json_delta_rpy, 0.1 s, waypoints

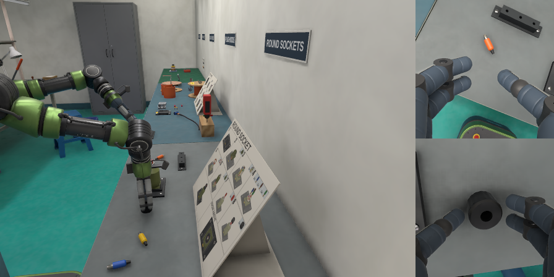R 567 -61 31, 4 -21 -98, 17 -96 21, 43, tips 0 -30 146, 12 30 147, -12 30 147. L 489 307 190, 55 11 -83, 30 -95 7, 27, tips 0 22 145, 12 -22 147, -12 -21 147. Base. Camera 686 -786 531, 11 92 -37, 99 -12 0

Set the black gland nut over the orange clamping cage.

{"right": {"position": {"x": -0.1, "y": 0.0, "z": -7.9}, "rotation": {"roll": 0.5, "pitch": 0.1, "yaw": 0.0}, "grip": 0.27, "thumb": {"thumb_x": 0.0, "thumb_y": 5.5, "thumb_z": 0.0}, "index": {"index_x": 0.0, "index_y": -5.0, "index_z": 0.0}, "middle": {"middle_x": 0.0, "middle_y": -5.0, "middle_z": 0.0}}, "left": {"position": {"x": -0.3, "y": -0.2, "z": 0.4}, "rotation": {"roll": 0.1, "pitch": 0.1, "yaw": -0.6}, "thumb": {"thumb_x": 0.0, "thumb_y": 0.9, "thumb_z": -0.3}, "index": {"index_x": 0.0, "index_y": -1.5, "index_z": -0.5}, "middle": {"middle_x": 0.0, "middle_y": -0.1, "middle_z": 0.0}}, "base": {"forward": 0.1, "left": -0.2, "turn_left": 0.0}}
